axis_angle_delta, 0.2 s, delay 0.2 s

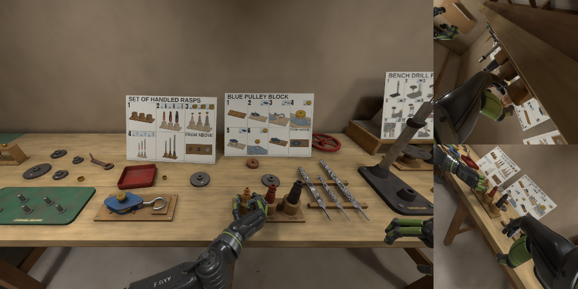R 269 -420 117, 22 13 -97, 84 48 25, 48, tips 15 16 124, 24 78 125, 6 79 125, -10 41 65, -21 39 60. L 450 -103 74, 100 0 1, 0 100 0, 33, tips 14 -23 124, 23 -71 125, 6 -71 125, -10 -41 65, -22 -39 59. Base. Camera 108 -4 518, 82 -1 -57, -2 -100 0

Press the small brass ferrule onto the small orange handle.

right position: 0.0 0.0 0.0; rotation: -0.21 0.98 0.03 0.1; gripper: 4.8; thumb: 0.0 0.0 0.0; ring: 0.0 0.0 0.0; little: 0.1 0.0 0.0
left position: -3.8 1.0 0.7; gripper: 4.7; thumb: 0.1 0.7 0.0; index: 0.0 -0.8 0.0; middle: 0.0 -0.7 0.0; ring: 0.0 0.1 0.1; little: 0.0 0.0 0.0
base: 0.0 0.0 0.0
